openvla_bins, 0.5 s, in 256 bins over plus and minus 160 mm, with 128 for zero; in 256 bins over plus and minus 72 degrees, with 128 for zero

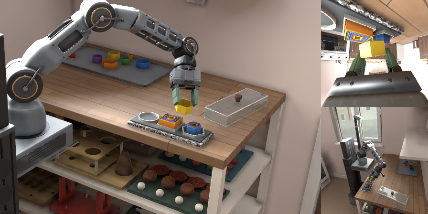R 83 -19 1767, -1 96 -29, 96 8 26, 51. Base. Camera 827, 7 -90 -42

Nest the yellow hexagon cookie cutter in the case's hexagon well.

149 154 96 117 145 124 123 128 128 128
